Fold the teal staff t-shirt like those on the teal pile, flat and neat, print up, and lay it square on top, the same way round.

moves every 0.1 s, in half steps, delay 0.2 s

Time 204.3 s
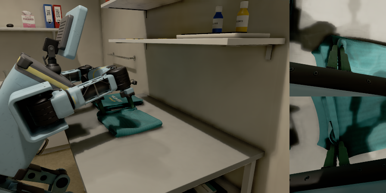C516 R438605537533594498549481415007e469543480 L479607560530595496549481415004e396556602

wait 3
R499506502 L499504502
R499510502499502502500 L498510503499502502500e500498500
R498512503 L498514503498502503500
R498510503499500502500 L501512503498500503500
L499508502498500503500
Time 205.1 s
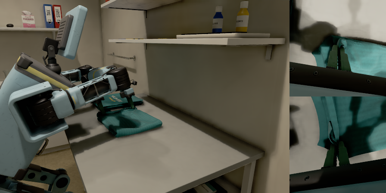C516 R437607537533595498549481415007e469543481 L478608561529596495549481415004e396556602

hold
hold
hold
R500502500
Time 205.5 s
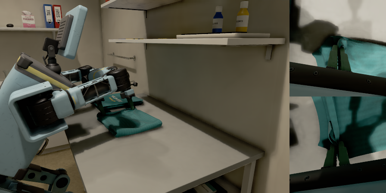C516 R437608538532595497549481415007e468544481 L478609561527596494549481415004e396556602

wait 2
R495502501500502504540 L500502504500500504540
R491502504499502506540 L498502511498502508540
R490502506499500509535 L499502513497502510540
R487502506499500509500 L498502515498502512532
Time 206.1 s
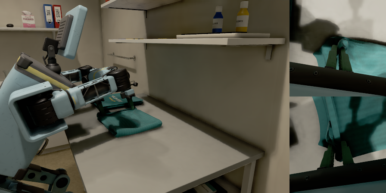C516 R437608538530595497549482415026e469545481 L478610562525597494549482415014e396556602

R490502506499502509500 L498502512498502512500
R491500504498502508500 L498502511497502510500
R495500501 L499500506
hold
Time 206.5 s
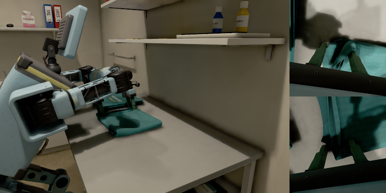C516 R434609539524597496549484414053e469546482 L478610565517598491549484414053e398557601

hold
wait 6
L502500497
R500502500 L503500495
R500504500 L505502491
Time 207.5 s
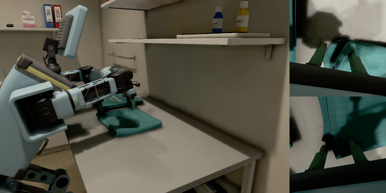C516 R434609539523597495549484414053e468547482 L477610565516598491549484414053e398557600

R500504500 L507502488
R500504500 L507500488
R500506500 L505500491502500501500
R500506500 L502504497503500502500
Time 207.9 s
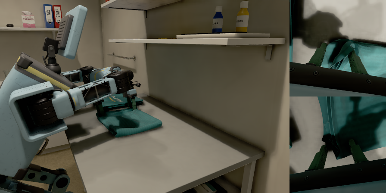C516 R434609539523597495549484414053e469547482 L479610563516598491549484414053e399557599

R500506500 L501508498503500502500
R500506500 L502510501503500502500
R500506500 L498510503
R500506500 L495508509
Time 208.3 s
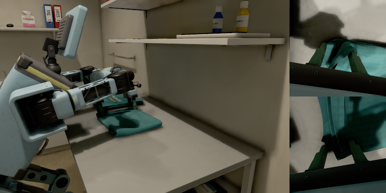C516 R434610539523597495549484414053e469548482 L479611562515599493549486414053e401557598

L493506512498500499500
R500504500 L494506510
R500506500 L497506505497500498500
L499506502
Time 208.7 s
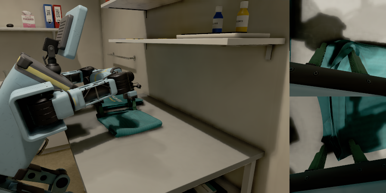C516 R434611539523597495549484414053e469549482 L478613564514599493549487414053e400558599

R500504500 L499506502
L499504502500500500497
L499504502500500500509
hold
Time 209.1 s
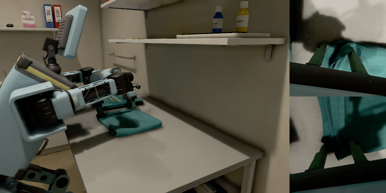C516 R434612539523597495549484414053e469549482 L478613564515598491549485414054e399559600

hold
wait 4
R501504498500500500497 L502504501500500500497
R502504497 L503504499498500499500
R502504497498500499497 L502502497497500501497
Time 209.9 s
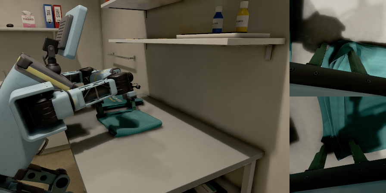C516 R434612539523597495549484414053e469549482 L478613564516598491549484414052e399559600

R502504497497500498497
L501504498498500499497
R503504495498500499497 L501504498
L503504499498500499497
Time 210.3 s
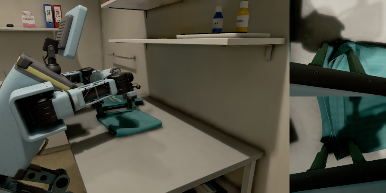C516 R434612539523597495549484414049e469549482 L478613564516598489549483414047e399559600

R505504496497500498497 L504504498
L502504497498500499497
R505504496496500500497
L501502498498500499497
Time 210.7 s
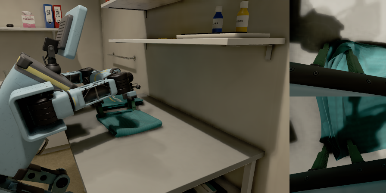C516 R434612538524597494549482415044e469549482 L478613564517598488549481415042e399560600

R505504496497500498497 L502504497e500494500
L503502499500500500497
R502504497498500499497 L503502499500500500500
L502504501500500500497
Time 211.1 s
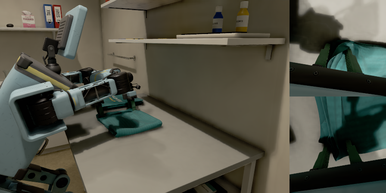C516 R434612538524597492549481415039e468549483 L479613563518598487549480415037e398559600

R501504498500500500497
L499502502500500500497
R502502501500500500497
L501504503502500501497
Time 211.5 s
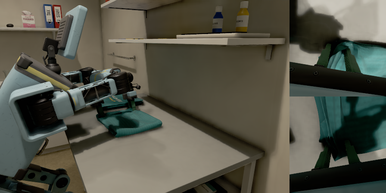C516 R435612537525597492549480415035e468549482 L479613563518597486548479415033e398559600

R500502500498500499497
R501502498497500498500 L501504498497500498497
R502502497495500497497 L504502493490500494500
R505502496495500497500 L505502496491500495497
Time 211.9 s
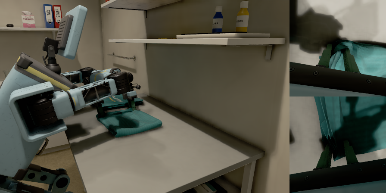C516 R435612537525596491549480415029e468549483 L479613563518597486548479415029e398559600

R502502497497500498497 L504504498495500497500
R502502497497500498500e495494504 L502504497495500497497
R502502497497500498497e496494502 L502502497495500497500
R504502498497500498500e495496504 L502502497497500498497
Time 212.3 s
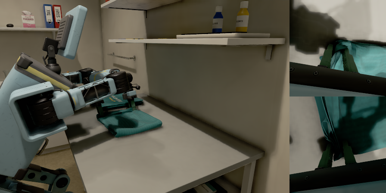C516 R435612537527596488548476416024e467548484 L480613562521596481548473416025e397561602

R504502498497500498497 L503504495497500498500
R502502497495500497500 L502504497495500497497
R502502497495500497497 L502502497495500497500
R502502497495500497500 L502504497497500498497
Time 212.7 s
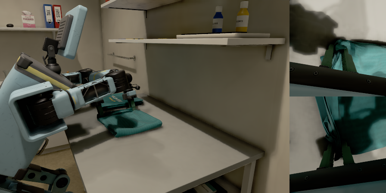C516 R435612536529595486548473417020e466547484 L480613561523595478547469418021e396562602

R502502497495500497497
L502504497500500500497
R503502499498500499497
L501504498500500500497
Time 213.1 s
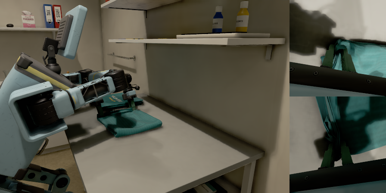C516 R436612536531593482547469418016e465547486 L480613561525594475547466418018e395563603

R501502498500500500497
L503504499500500500497
R501502498499502502497
L501504498499500502497
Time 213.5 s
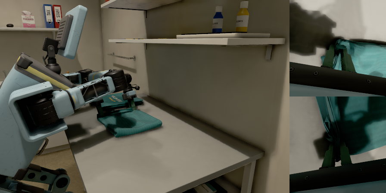C516 R436612536531593482547468418013e465547486 L480613561525594475547466418017e395563603

R503502499500500500497
L501504498500500500497
hold
L501504498500500500497
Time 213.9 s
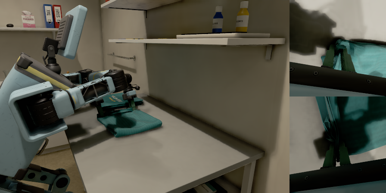C516 R436612536531593481547468418010e465547486 L480613561524594475547466419017e395563603

R501502498500500500497
R501502498500500500506
R500504500500500500506
R500504500500500500506
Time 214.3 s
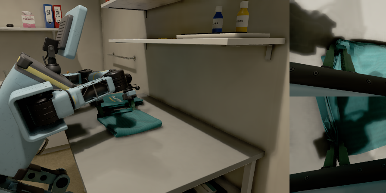C516 R436612536531593481547468418008e465547486 L480613561525594475547466419016e395563603

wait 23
R501502498500500500490 L501506498500502500492
L502506497500502500492
L502506497500500500493
L501506498500500500494
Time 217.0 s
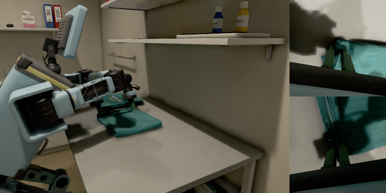C516 R436612536531593481547468418006e465547486 L480613561525594475547466418014e395563603

L501508498501500503494
L501506498501500503494
R501500498501502503500 L501502498502500501500
R501494498 L498496499503500499500
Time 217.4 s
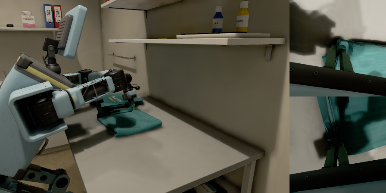C516 R436611536532593481547468418006e465547486 L480613561525594475547466418011e395563603

R502484497502500501500 L499486497504498498500
R503476495 L502478497504498498500
R504472493503500502500 L502472497504498498500
R504472493 L503470495504498498500
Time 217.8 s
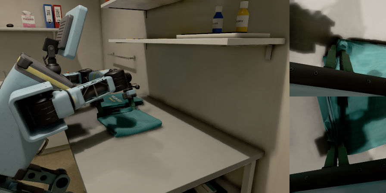C516 R436609535531593482547469418005e465546485 L480611560526594476547467418010e395562603

R504472493503500502500 L503470495504498498500
R504472493505498503500 L503470495504498498500
R504470493505498503500 L502470492504498498500
R505472491503500502500 L502470492504498498500e506474494
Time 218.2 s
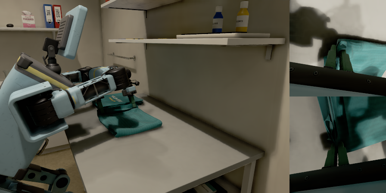C516 R437603534529594484548471417005e467543482 L481605559528594480547468418010e396558602

R503474490503500502500e508482482 L504472493504496498500
R503476490505498503500 L502474492
R504480493 L501478494503498499500
R503488495502500501500 L502486497
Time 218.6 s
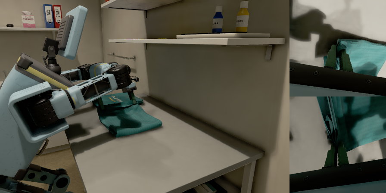C516 R438597532528595488549475416005e469540478 L482599558530594483548470418010e397554601

R501492498
L500498500
hold
hold
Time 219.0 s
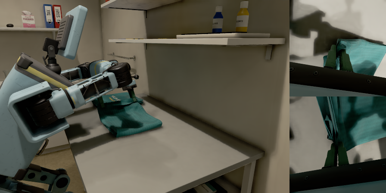C516 R438594531527596490550477416005e471538476 L482595557530594484549471418010e397552600

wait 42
R501496498502498501500 L502496497501498498500
R503490495 L503490495
R505486491502498501500 L504486493501498498500
R504482489502498504500 L505482491500496496500
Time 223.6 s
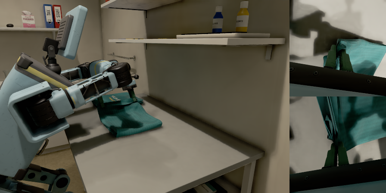C516 R438594531527596490550478416005e471538475 L482595557531594485549471418010e397551600

R505478487502498504500 L504478489500496496500
R506474485502498504500 L504474489500496496500
R507472483504496505500 L504470489501494494500
R507468483505494503500 L504466489501492494500
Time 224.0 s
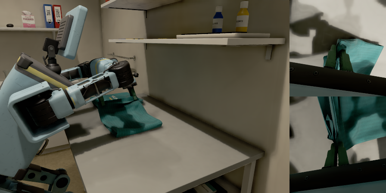C516 R439590528525597493552480417005e473536472 L483591555533593486550470419010e398550599

R509464480505496503500 L502462488503492495500
R510458478506494506500 L502458489502492492500
R511456476506492506500 L500456493501488491500
R509454475506488506500e511482456 L496454495498486492500e490470501
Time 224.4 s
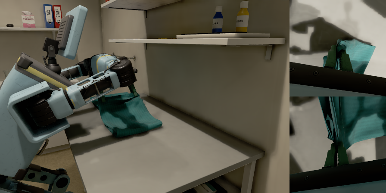C516 R441583524523597497555484418005e476534465 L484584552538592489553469421010e399546598

R508452477508486507500 L492452498495484493500
R508450477508484507500 L492452498494482490500
R509452475508484507500 L491452499494482490500
R511452476508484507500 L489452498493482492500
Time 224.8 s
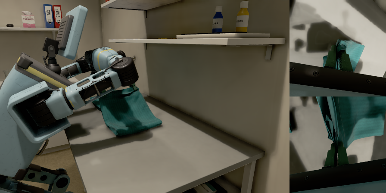C516 R443573519518598504562492422005e478531456 L483574551544589492559464427010e397540598

R510454478506482506500 L488452498493482492500
R511454481505480503500 L486454501494482494500
R510454483506478501500 L482454503491480495500e482474503
R512454484505476499500 L476454505488478498500e479472504
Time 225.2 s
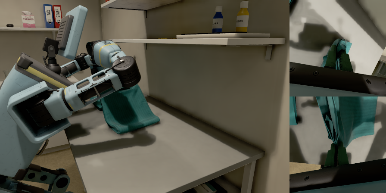C516 R445562514512599511572499431005e481530447 L481563550551586495565457438010e394536599

R512456484504474498500 L473456507487480499500
R512456484504474498500 L470456508489480498500
R512458486505474499500 L469458510489480498500
R512458486505474499500 L466458511487478499500
